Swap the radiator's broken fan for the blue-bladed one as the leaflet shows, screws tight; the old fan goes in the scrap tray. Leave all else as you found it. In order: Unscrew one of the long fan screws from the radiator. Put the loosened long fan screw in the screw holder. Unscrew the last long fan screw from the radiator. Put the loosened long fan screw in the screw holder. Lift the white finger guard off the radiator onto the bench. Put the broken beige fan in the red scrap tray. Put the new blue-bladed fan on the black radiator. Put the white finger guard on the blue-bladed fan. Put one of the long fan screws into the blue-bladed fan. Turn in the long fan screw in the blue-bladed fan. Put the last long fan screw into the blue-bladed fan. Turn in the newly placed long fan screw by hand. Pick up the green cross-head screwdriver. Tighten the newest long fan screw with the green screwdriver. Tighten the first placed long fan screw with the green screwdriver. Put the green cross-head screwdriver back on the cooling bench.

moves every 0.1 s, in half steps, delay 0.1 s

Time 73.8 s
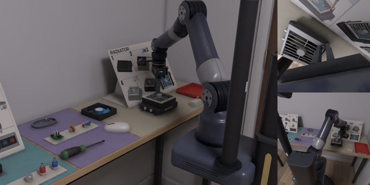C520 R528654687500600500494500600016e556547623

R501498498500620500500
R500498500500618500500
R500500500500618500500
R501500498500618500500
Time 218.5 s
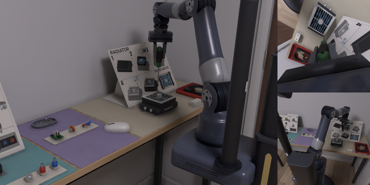C520 R529611687500600500401500488032e561537611

R501508498
R503508499
R503508499
R503508499
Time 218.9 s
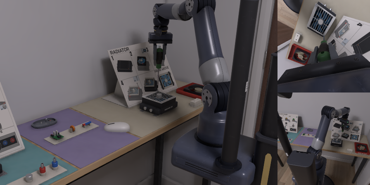C520 R529613686500600500401500488032e561537611

R501508498
R501508498
R501508498
R501508498
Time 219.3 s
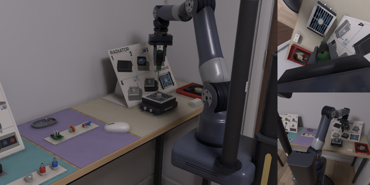C520 R529615687500600500401500488032e561537611

R501508498
R501508498
R503508499
R501498498
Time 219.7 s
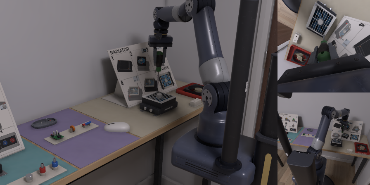C520 R529617686499600500401499488032e561537612

hold
hold
hold
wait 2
R500500500501514498500
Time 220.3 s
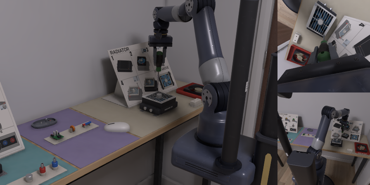C520 R529617686500600500401500488032e561537611

R500504500501548498500
R500508500501576498500
R500510500501590498500
R498510499501592498500
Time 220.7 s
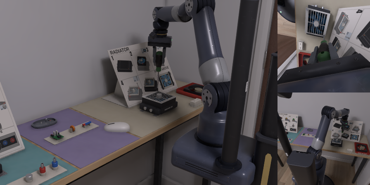C520 R528617686500600500404500528032e561538612

R498508499501592498500
R500508500500592500500
R500510500500590500500
R500510500500592500500
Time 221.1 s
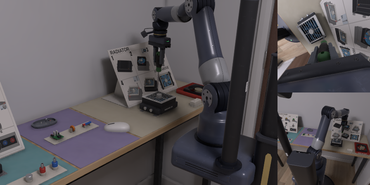C520 R528617686500600500443500582032e560538612

R500510500500592500500
R500508500500592500500
R500508500500592500500
R499510502500592500500
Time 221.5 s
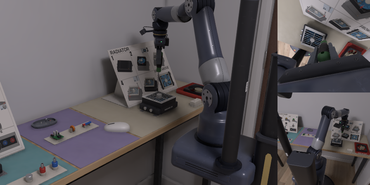C520 R528617687500600501508499600032e560538612

R499510502500592500500
R501510503499590502500
R502508504499590502500
R498510503500592500500
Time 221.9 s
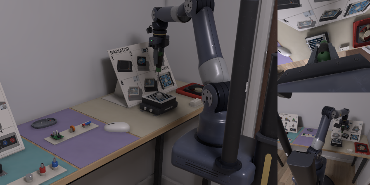C520 R528617687500600500569500573032e560538612

R501510503500592500500
R502510501502590501500
R502508501502590501500
R502508501502592501500
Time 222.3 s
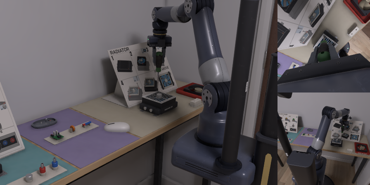C520 R528617688501600500599499514032e560539613

R502508501502594501500
R503510502502592501500
R503510502502592501500
R503508502502594501500
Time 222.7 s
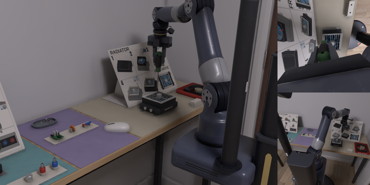C520 R529617688500600499586499449032e560539613

R500508500503594499500
R501508498503584499500
R500510500503562499500
R500500500500500500500
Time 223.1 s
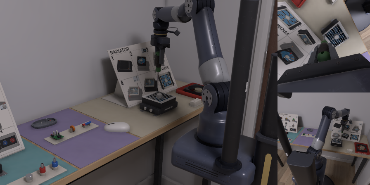C520 R529617688500600500540499409032e561538613

hold
hold
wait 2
R501498498
R500488500
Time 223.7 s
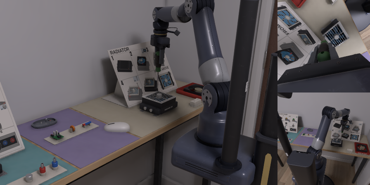C520 R529617688501600499545499411032e560538613

R501476498502492501500
R500468496502454501500
R502468489502414501500
R501474484500396500500
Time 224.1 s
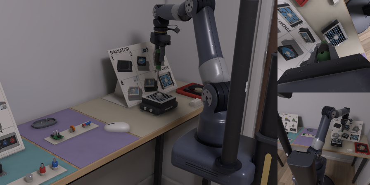C520 R529613687500600500557500418032e561537611

R503482476500394500500
R505488473499390502500
R507494467499390502500
R505498463500390500500
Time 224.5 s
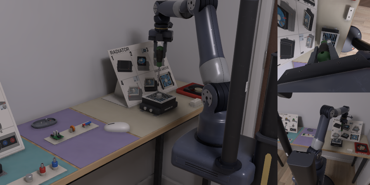C520 R529609683500600501599501484032e563535607

R504498460500390500500
R504498460500392500500
R504498460500392500500
R503498462500392500500
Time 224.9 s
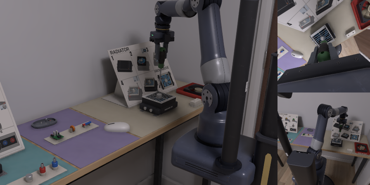C520 R530609675499600500579500561032e565531600

R504498460500390500500
R504498460500390500500
R504498460500390500500
R504500460500390500500
